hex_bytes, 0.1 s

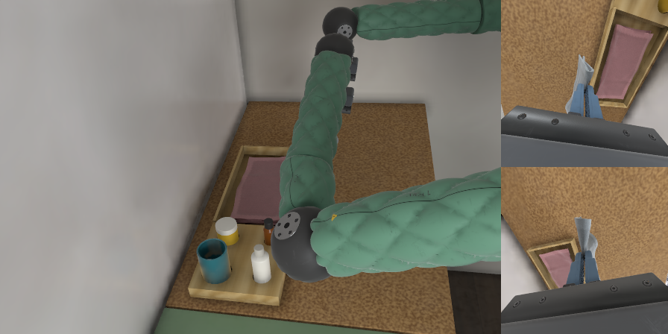R 151 683 1204, -11 99 2, 97 11 -22, 5. L 113 682 1045, -12 99 2, -97 -12 22, 5. Base. Camera 875, -6 59 80, 99 10 0

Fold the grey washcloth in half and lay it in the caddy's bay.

71677D8128037FB7E8F478EF8898128127EE7F4F217FF800803
